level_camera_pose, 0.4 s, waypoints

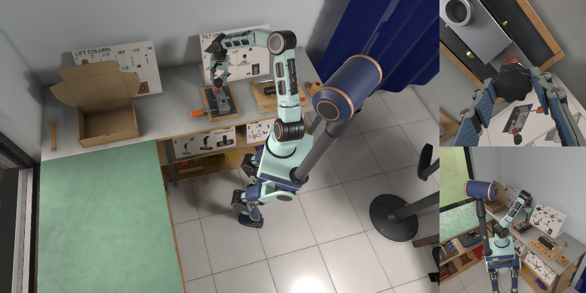R 64 1271 1111, 1 100 2, -99 1 16, 50. Base. Camera 1392, 5 88 47, 100 -6 0
R516818528501600502401501516050 B500500500

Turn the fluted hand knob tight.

R516818528500600502448498585038 B501500500
